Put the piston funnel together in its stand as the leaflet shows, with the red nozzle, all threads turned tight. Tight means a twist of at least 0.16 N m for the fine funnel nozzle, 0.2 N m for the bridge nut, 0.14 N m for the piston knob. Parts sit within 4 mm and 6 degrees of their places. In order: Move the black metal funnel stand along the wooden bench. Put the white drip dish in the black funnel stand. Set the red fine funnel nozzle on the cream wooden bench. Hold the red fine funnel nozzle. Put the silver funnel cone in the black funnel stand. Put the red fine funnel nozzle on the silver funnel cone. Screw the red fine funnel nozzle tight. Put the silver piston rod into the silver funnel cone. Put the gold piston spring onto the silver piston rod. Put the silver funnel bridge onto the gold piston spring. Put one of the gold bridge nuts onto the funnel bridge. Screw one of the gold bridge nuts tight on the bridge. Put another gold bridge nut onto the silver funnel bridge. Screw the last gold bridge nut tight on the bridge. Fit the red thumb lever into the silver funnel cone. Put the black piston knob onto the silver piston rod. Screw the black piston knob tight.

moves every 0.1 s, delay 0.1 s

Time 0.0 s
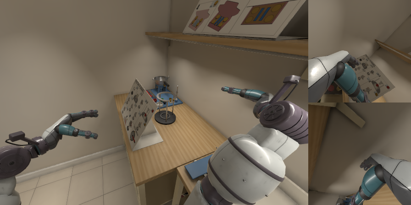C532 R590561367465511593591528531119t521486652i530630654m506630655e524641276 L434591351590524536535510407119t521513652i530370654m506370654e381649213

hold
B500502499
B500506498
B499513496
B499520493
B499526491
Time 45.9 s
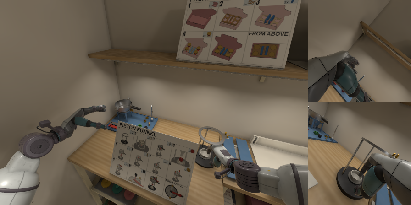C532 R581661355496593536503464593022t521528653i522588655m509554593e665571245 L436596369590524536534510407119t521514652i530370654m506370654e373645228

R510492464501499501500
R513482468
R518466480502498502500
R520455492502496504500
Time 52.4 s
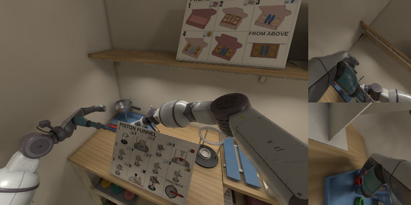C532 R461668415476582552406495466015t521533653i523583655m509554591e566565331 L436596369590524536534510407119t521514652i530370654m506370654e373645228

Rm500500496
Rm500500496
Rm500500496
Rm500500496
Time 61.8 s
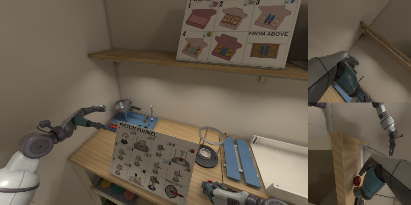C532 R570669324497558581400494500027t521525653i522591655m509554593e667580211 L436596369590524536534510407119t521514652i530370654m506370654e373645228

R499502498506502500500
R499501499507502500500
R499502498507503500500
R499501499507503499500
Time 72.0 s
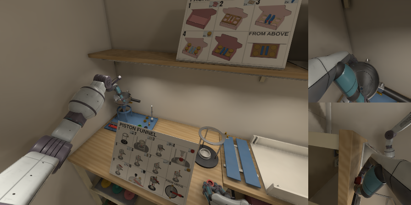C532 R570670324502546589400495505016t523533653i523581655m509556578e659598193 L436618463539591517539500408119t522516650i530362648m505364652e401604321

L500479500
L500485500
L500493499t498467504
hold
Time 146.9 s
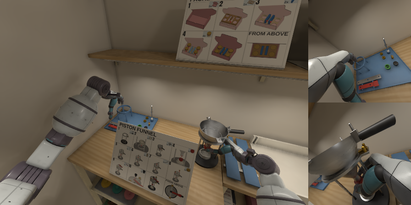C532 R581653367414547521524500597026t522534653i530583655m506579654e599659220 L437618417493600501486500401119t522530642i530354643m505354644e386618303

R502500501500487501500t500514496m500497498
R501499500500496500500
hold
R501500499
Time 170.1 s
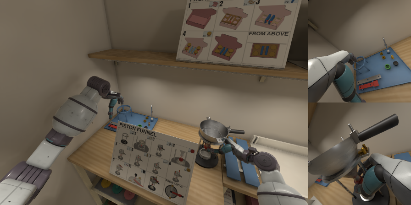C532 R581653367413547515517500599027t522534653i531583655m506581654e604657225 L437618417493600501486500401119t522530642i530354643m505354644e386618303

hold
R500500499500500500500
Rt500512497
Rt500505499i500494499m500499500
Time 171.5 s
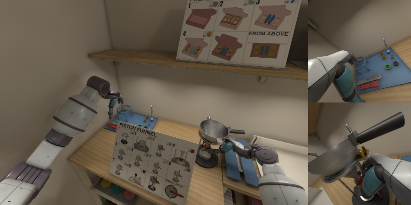C532 R582652367412547506507500600038t522530653i530590655m505587654e607655229 L437618417493600501486500401119t522530642i530354643m505354644e386618303

R499500497500518500500
R497500494500528500500i500499500m501500500
R495499492500533500500e465519454
R495499493501534500500e453520459
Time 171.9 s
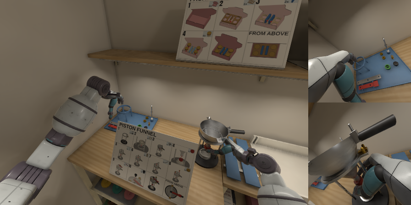C532 R582653367417547529534501594038t521529653i530588654m506587654e601658220 L437618417493600501486500401119t522530642i530354643m505354644e386618303

R494500495501533500500e437521471
R495500497501529500500e436518481
R496499498500518500500e460510490
Re485504496
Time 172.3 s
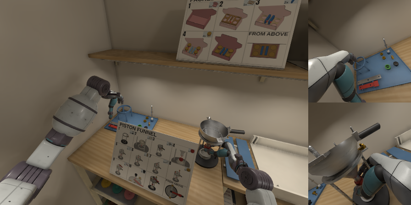C532 R581652366436547561570500572038t521529653i530587655m506587654e580666208 L437618417493600501486500401119t522530642i530354643m505354644e387618303

hold
hold
hold
hold
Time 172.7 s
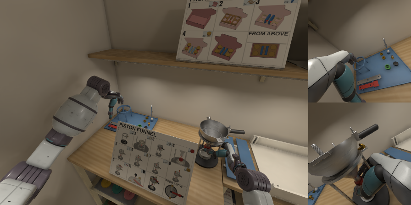C532 R581652366438547563571500570038t521529653i530587655m506587654e576667207 L437618417493600501486500401119t522530642i530354643m505354644e386618303

Rt500503500i500496500m500497500
Rt500505500i500495500m500496500
Ri500495500m500496500
Rt500504500i500501500m500496500
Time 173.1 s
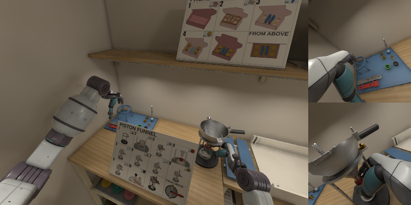C532 R581652366438547563571500570032t522532653i530585655m506584654e576667207 L437618417493600501486500401119t522530642i530354643m505354644e386618303

Rt500499500m500496500
Rt500503499i500496499m499500500
Rt500508498i500492499m500499499
Rt500507499
Rt500505499i499495499
R500500500t500505499
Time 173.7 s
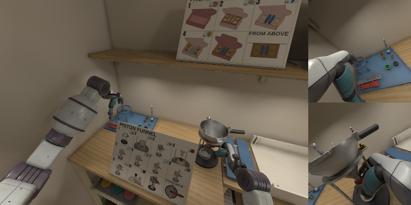C532 R581652366438547563571500570029t521533653i530583655m506583654e576667207 L437618417493600501486500401119t522530642i530354643m505354644e386618303

Rt501507498i499494498m500498499
Rt501508498
R501501501500493500500t501509498i500493498e512497503
R503501503500482500500e534492511
R505501505500472500500m500498500e548487522
R506501506500466500500t500510498i500492499m500497500e555482532
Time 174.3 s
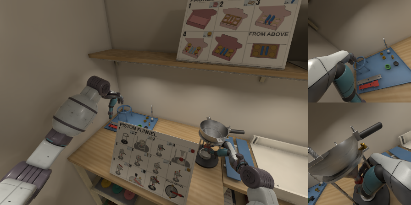C532 R581652367429547552559500580028t522534653i530583654m506583654e582666209 L437618417493600501486500401119t522530642i530354643m505354644e387618304

R505500506500465500500t500512497i500491498e556477539
R504500506500466500500m500498499e550475542
R504499505500472501500t499514497i500490498m500497499
R503499502500483501500
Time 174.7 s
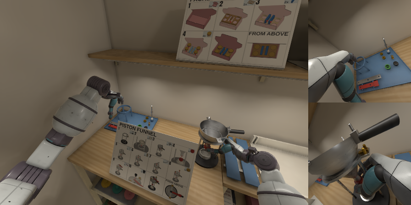C532 R581653367413547514516500599028t523534653i530583654m506581654e603658223 L437618417493600501486500401119t522530642i530354643m505354644e386618303

hold
hold
hold
Rt500508498i499492498m500498499
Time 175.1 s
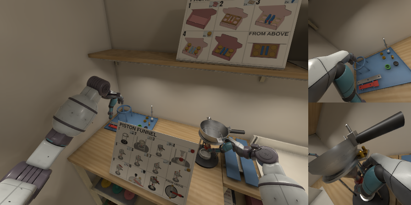C532 R582652367412547506507500600027t522535653i531584655m506582654e607654230 L437618417493600501486500401119t522530642i530354643m505354644e386618303

R501500500t500502500i500498500m500499500
Rt500499500i500501500m500500499
Rm500501500
Rt500499500i500501500m500501500
Rm500501500
Rt500496500i500503500m500504500
Ri500504500m500504500
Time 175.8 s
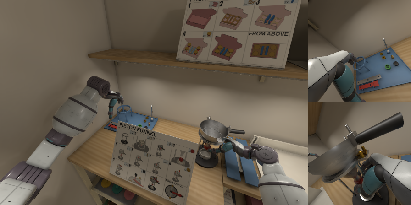C532 R582652367412547506507500600032t522533653i531586655m505584654e607654230 L437618417493600501486500401119t522530642i530354643m505354644e386618303

Rm500503500
Ri500500499
R499500499500503500500t500499500
R499500498500514500500i499498499
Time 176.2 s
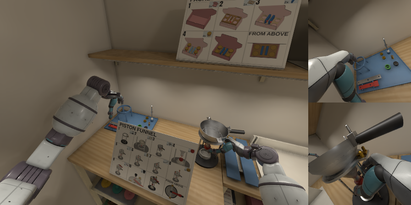C532 R582652367412547506507500600038t522530653i531589655m505587654e607654229 L437618417493600501486500401119t522530642i530354643m505354644e386618303

R498500495500525499500
R496500493500531499500
R495499493500533500500e462518458
R494499495501533500500
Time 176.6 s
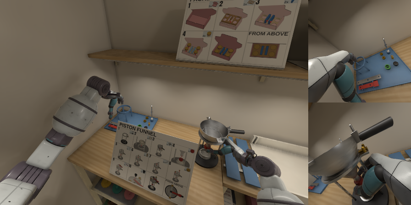C532 R582652367419547535540501592038t522529653i530588654m505587654e599659217 L437618417493600501486500401119t522530642i530354643m505354644e386618303

R494500496501531500500e435521477
R495500497501523500500e447515486
R498500499500512500500e475506493
hold
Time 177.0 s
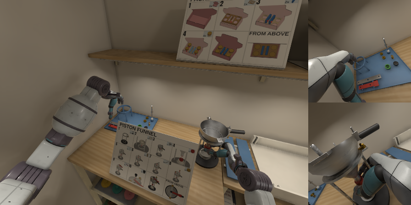C532 R581652366437547562571500571038t522529653i530588654m505587654e579667207 L437618417493600501486500401119t522530642i530354643m505354644e387618303

hold
hold
R499500500
Rt500502500i500499500m500498500
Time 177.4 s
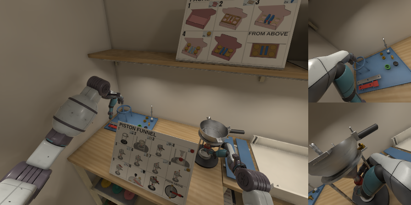C532 R581652366438547563572501570038t522529653i530588654m505587654e576667207 L437618417493600501486500401119t522530642i530354643m505354644e386618303

Rt500505500i500496500m500495500
hold
Rt499504500i500496500m500495500
Rt499499500i500502500m500495500
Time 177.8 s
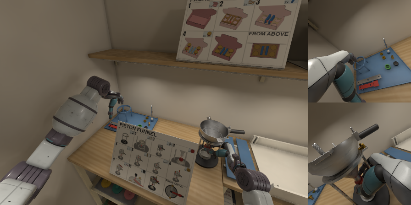C532 R581652366438547563572500570031t522533653i530585654m505583654e576667207 L437618417493600501486500401119t522530642i530354643m505354644e386618303

Ri501500500m501500500
Rt500505498i500496499m501499499
Rt501510498i500493499m501498499
Rt500506499i500496499m500498499
Rt500506499i500496499
R501500500500497500500t500508499i500495499m500497499e505499501
R502501502500487500500t501509498e522495508
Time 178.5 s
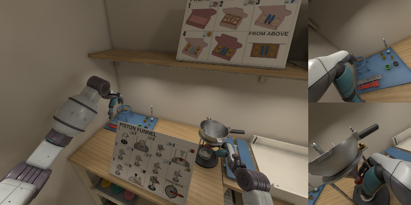C532 R581652366438547563572501570029t522533653i530584654m506582654e576667207 L437618417493600501486500401119t522530642i530354643m505354644e386618303

R504501504500476500500i499494499e544489516
R506501506500469500500t500511497i499493498m500497499e547486529
R506500506500465500500t500512497i500491498m500496499e546483539
R505499506500465500500i500492498e545479543
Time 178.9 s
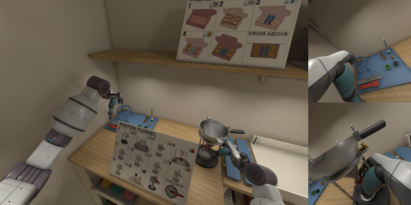C532 R581653367423547543550500587028t522534653i530584654m506581654e589664213 L437618417493600501486500401119t522530642i530354643m505354644e386618304

R504499506500467500500t500513497
R503499504500477500500
hold
R501499499
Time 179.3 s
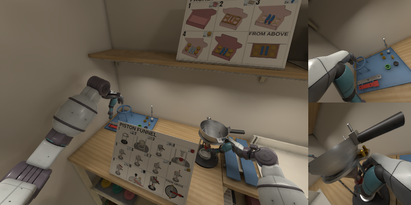C532 R581653368412547508509500600028t522534653i530584654m506581654e605656229 L437618417493600501486500401119t522530642i530354643m505354644e386618303

hold
Rt499511497
Rt500505499i500496499m500498499
Rt500499500i500499500m500499500
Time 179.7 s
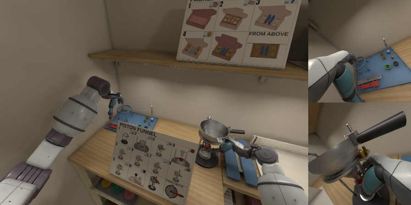C532 R582652368412547506507500600028t522535653i530584654m506581654e606655230 L437618417493600501486500401119t522530642i530354643m505354644e387618303

Ri500501500m500501500
Rt500499500
Rt500499500i500501500m500501500
Rt500498500i500501500m500502500
Rt500497500i500502500m500503500
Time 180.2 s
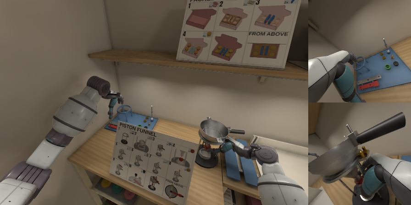C532 R582652367412547506507500600032t522533653i530587654m505583655e605655230 L437618417493600501486500401119t522530642i530354643m505354644e386618303

Rt500498500i500502500m500503499
hold
Rt500498500m500502500
R499501499500508500500i500499500
R498500497500520500500
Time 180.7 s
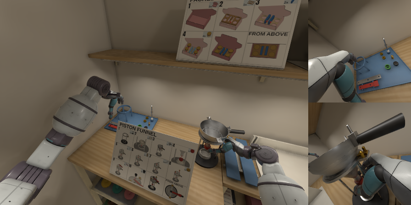C532 R582652367412547506507500600037t522530653i530589654m505586654e606655230 L437618417493600501486500401119t522530642i530354643m505354644e386618303

R497501494500529500500
R497499493500533500500e464519455
R495499493501534500500e452520461
R494499495501533500500e436521471
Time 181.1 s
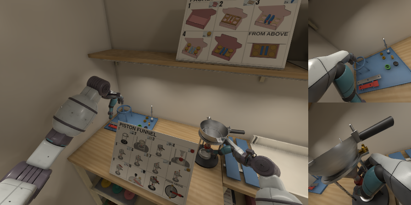C532 R582653367419548535541501591038t522529653i530588654m505587654e595661216 L437618417493600501486500401119t522530642i530354643m505354644e386618304

R495499496501528500500e439516481
R497499499501517500500e464508491
hold
R501501500
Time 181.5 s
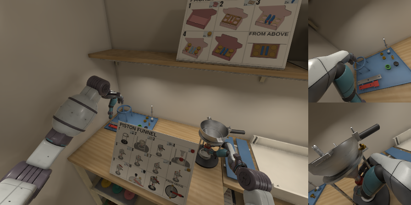C532 R581652366438547563571500571038t522529653i530588654m505587654e576667207 L437618417493600501486500401119t522530642i530354643m505354644e387618303

hold
Rt500502500i500498500m500498500
Rt500504500i500496500m500495500
Ri500496500
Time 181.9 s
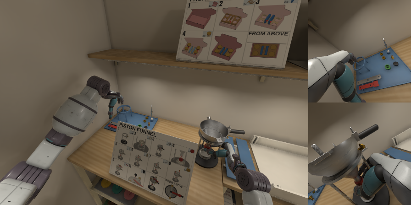C532 R581652366438547563572500570038t522529653i530588654m505587654e574667207 L437618417493600501486500401119t522530642i530354643m505354644e386618303

Rt499504500i499500500m500495500
Rt499503500i500501500m500495500
Rt499500500m500495500
Rt500502499i500497499m501500499
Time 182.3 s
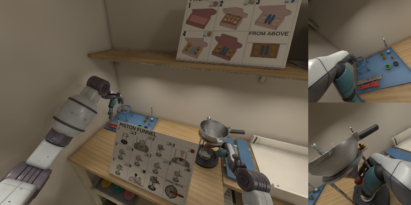C532 R581652366438547563572500570030t522533653i530586655m505582655e574667207 L437618417493600501486500401119t522530642i530354643m505354644e386618303

Rt501507499i500494499m501499499
Rt501509498i500493499
Ri500495499m500497499
Ri500495499
hold
R501500501500497500500t500508498i500494499m500496499e506499502
R502501503500487500500e528494508
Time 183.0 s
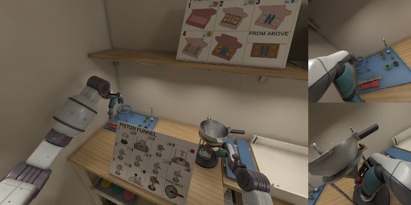C532 R581652366438547563571500570028t522534653i530584654m506582654e574667207 L437618417493600501486500401119t522530642i530354643m505354644e386618303

R504501504500476500500e554486514
R506501505499469500500t501509498i499493499e555483527
R506501506499465500500t501511498e550481538
R504500506500465500500t500513497i499492498m500496499e546479543
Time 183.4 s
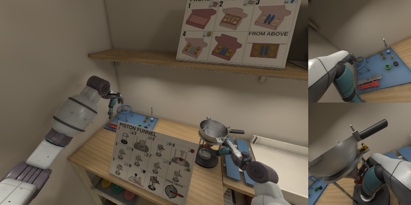C532 R581652367421547539544500590027t523534653i530584655m506580654e590663213 L437618417493600501486500401119t522530642i530354643m505354644e386618304

R504500505500467500500e543477544
R503499503500477500500i500491498
hold
Rt500512497
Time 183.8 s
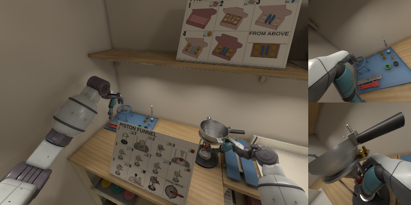C532 R581652367412547507507500600027t522535653i530584655m505580654e605656229 L437618417493600501486500401119t522530642i530354643m505354644e386618303

Rt499508498i500494498m501498499
R501500500t500508498i500493498
R501500500t500504499i500497499m500499499
Rt501500500i500500501m500499500
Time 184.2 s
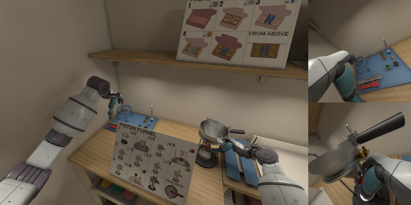C532 R582652367412547506507500600027t522535653i530584654m506581655e606655230 L437618417493600501486500401119t522530642i530354643m505354644e386618303

Rt500499500i500501500m499500500
Rm500501500
Rt500499500i500501500
Rt500498500i500502500m500502500
Rt500496500i500504500m500504500
Rt500497500
Ri500501500m500504500
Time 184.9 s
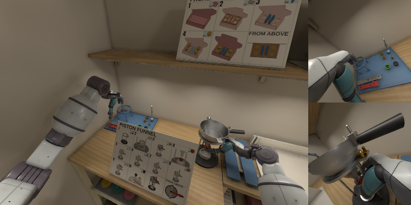C532 R582652367412547506507500600034t522531653i530588655m505584655e606655230 L437618417493600501486500401119t522530642i530354643m505354644e386618303

Rt499499500i500498500
R499500499500508500500
R498500497500520500500
R497501494500529500500
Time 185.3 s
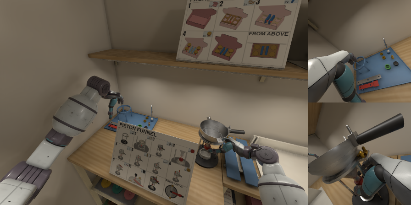C532 R582652367412547509510500599038t522529653i530588655m505588655e605656228 L437618417493600501486500401119t522530642i530354643m505354644e386618303

R496499492500533500500e464518454
R495499493501534500500e452519461
R494499495501533500500e437521472
R495500497501528500500e439517482
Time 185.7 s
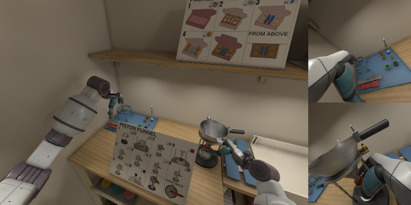C532 R582652367424547545551501586038t522529653i530587655m505588655e591663212 L437618417493600501486500401119t522530642i530354643m505354644e386618304

R497499499501517500500e464509491
hold
hold
hold
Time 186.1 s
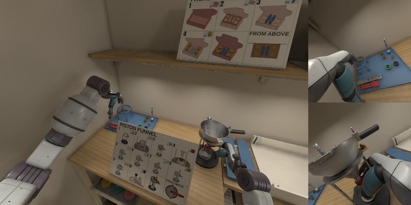C532 R581652366438547563572500570038t522529653i530587655m505588655e576667207 L437618417493600501486500401119t522530642i530354643m505354644e387618303

R500499500
Ri499499500m501498500
Rt500503501i499495500m501495500
Rt500504501i500494500m500494500
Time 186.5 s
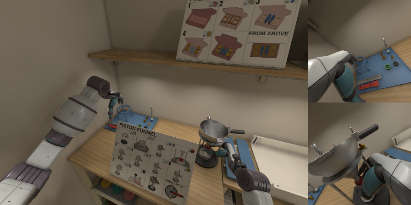C532 R581652366438547563572500570038t522529653i530587655m505588655e575667207 L437618417493600501486500401119t522530642i530354643m505354644e386618303

Rt500505500i500494500m500494500
Rt500506500i500500499m500494500
Rt500501499m500494499
Rt500504499i500495499m500498499
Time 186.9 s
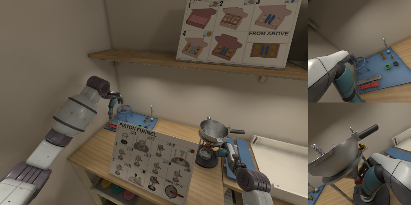C532 R581652366438547563572500570030t522532654i530583655m506581655e575667207 L437618417493600501486500401119t522530642i530354643m505354644e386618303

Rt500509498i500491499m500498498
Rt500512497i500490498m500497498
Ri500492498
hold
R501501501500492500500e514497505
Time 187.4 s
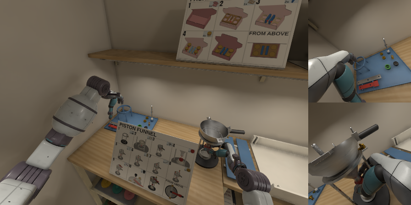C532 R581652366438547563572500570028t521533653i530582655m505580654e575667207 L437618417493600501486500401119t522530642i530354643m505354644e386618303

R503501503500480500500t501511498i500492498e535491513
R505501505499470500500t501512498i499490498e549486525
R505501506499465500500t501513497i499489498m501496499e556481535
R505501506500464500500t501515496i499489497e557477540
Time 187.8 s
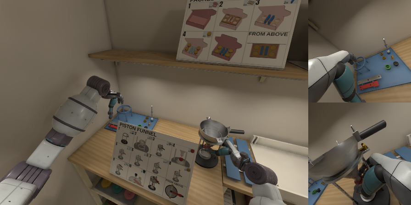C532 R581652367423547542548500588027t522533653i530582655m505580654e586665213 L437618417493600501486500401119t522530642i530354643m505354644e386618304

R504500506500466500500t500515496e550475543
R503499504500474500500
R502499502500486500500
hold
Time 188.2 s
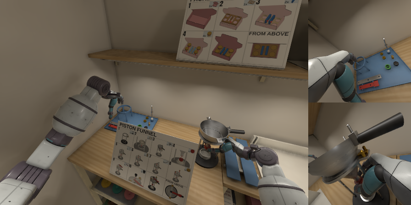C532 R581652367412547507508500600027t522534653i530582655m506580654e605656228 L437618417493600501486500401119t522530642i530354643m505354644e386618303

hold
hold
Rt500508498i500493499m500498499
Rt500501500i500499500m500499500
Rt500499500i500501500m500501500
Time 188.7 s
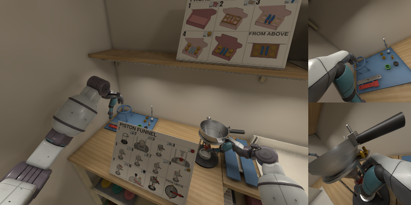C532 R582652368412547506507500600027t522534653i530583655m506580655e606655230 L437618417493600501486500401119t522530642i530354643m505354644e386618303

Rt500499500
Rt500499500m500501500
Rt500499500i500501500
Rt500496500i500504500m500504500
Ri500505499m500507499
Ri500503499
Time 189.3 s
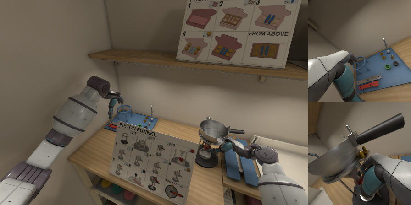C532 R582652368412547506507500600033t522531653i530586655m506583655e606655230 L437618417493600501486500401119t522530642i530354643m505354644e386618303

Ri500499500m500503500
R500500499500505500500
R499500497500516500500m500499500
R497501495500526500500
